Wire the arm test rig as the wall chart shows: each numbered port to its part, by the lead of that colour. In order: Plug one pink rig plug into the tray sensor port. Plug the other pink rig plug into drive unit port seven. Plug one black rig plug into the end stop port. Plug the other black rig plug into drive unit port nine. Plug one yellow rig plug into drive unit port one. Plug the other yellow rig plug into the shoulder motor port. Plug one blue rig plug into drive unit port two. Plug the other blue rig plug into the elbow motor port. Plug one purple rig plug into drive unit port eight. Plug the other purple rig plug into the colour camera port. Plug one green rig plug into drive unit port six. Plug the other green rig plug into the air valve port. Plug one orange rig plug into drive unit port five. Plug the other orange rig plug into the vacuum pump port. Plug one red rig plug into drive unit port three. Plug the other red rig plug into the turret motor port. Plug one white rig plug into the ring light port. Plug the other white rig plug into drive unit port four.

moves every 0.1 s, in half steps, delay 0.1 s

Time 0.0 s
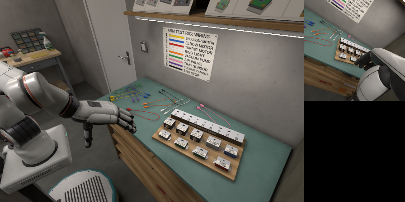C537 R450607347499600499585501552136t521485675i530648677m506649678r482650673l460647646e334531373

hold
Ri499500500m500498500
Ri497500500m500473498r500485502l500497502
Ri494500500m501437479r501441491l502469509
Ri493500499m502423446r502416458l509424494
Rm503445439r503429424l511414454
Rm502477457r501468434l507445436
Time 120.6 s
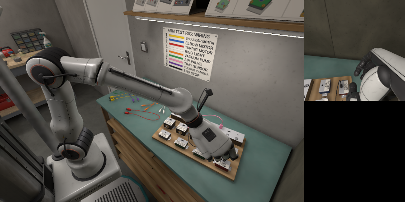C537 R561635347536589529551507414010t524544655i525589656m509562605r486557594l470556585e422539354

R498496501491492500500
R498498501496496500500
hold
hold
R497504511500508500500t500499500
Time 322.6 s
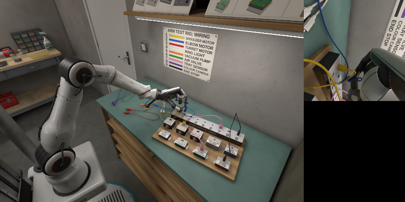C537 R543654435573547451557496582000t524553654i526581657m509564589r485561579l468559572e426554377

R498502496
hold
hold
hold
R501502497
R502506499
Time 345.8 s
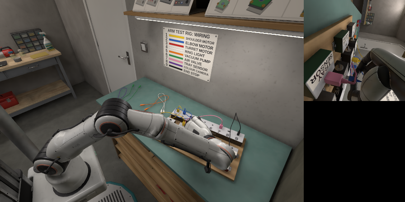C537 R554659398546549574418492556001t523550654i526582657m509564589r486562579l468560571e464575336

Rt503515493i503484492
R498502501t503517492i503482491
Rt503519490i504481489
Rt504521490i505479488
hold
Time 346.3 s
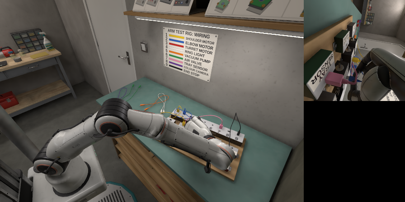C537 R554660398546549574418491556001t523551654i526581657m509564589r485561580l469559572e464575336

hold
R497500499
R497498499
R499498498
R499500498
R499502498
R498506496
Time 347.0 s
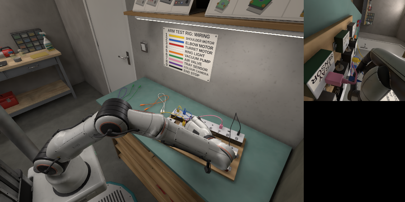C537 R554660397546549574418491556001t523551654i526581657m509564589r485561580l469559572e464575336

R496508497
R496508500
R497506499
R499508498
R501510497
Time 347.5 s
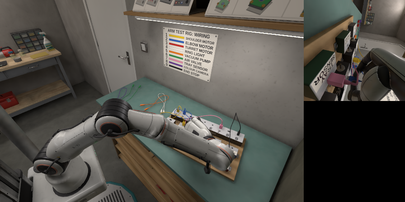C537 R554660397546548574418492556001t523551654i525582657m509564589r485561580l469559572e465576336

R502510499
R500510500
R496512502
hold
R497512499
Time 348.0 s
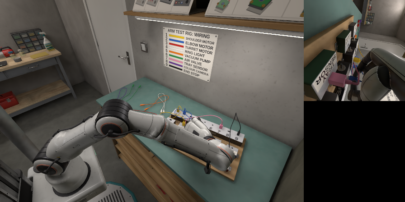C537 R554661398546549574418491557001t523551654i525582657m509564589r485561580l469559572e465576336

R499512498
R502514495
R500514496
R500500500
hold
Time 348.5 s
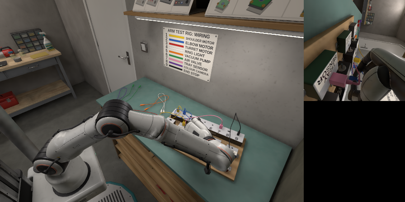C537 R554661397546548574418491557000t522552654i525582657m509564589r485561580l469559572e465576336

R500500500
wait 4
R499502498
R499506498
R499508498
R502510499
hold
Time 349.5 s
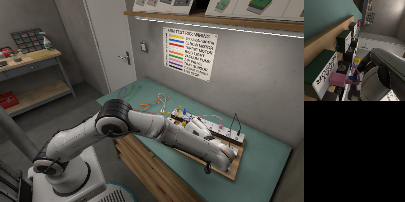C537 R555661397546548574418491557001t523551654i525582657m509564589r485561580l469559572e465576336

hold
R499510498
R496512500
hold
hold
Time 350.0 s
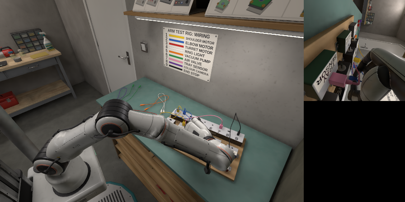C537 R554661397546549574418491557000t523551654i525582657m509564589r485561580l469559572e465576336

R498512496
R500512496
hold
hold
R499508498
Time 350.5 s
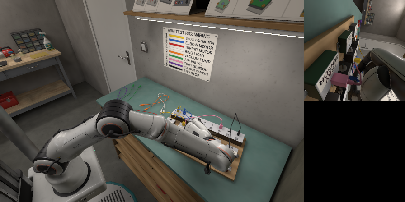C537 R555662397546549574418491556001t523551654i525582657m509564589r485561580l469559572e465577336

R498508501
R496508502
hold
R500508500
R502508499
